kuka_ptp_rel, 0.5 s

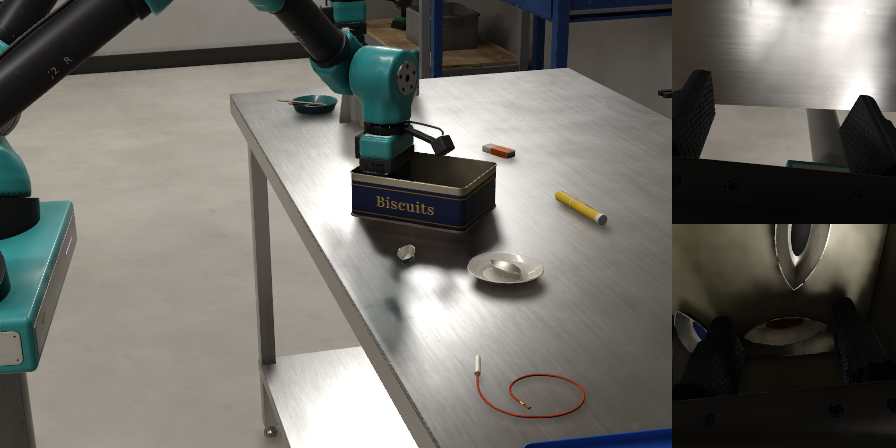R joints -27 57 88 -25 47 77, 661 39 21, 1 0 -100, -52 -85 0, 67. L joints -1 30 94 -24 59 13, 638 343 172, 0 0 -100, 0 -100 0, 94. Camera 425 -1591 589, 9 93 -35, 99 -10 -2

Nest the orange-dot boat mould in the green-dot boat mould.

R: PTP_REL {A1 0.01, A2 0.01, A3 0.00, A4 -0.05, A5 -0.03, A6 0.03}
R: GRIP(55.1)
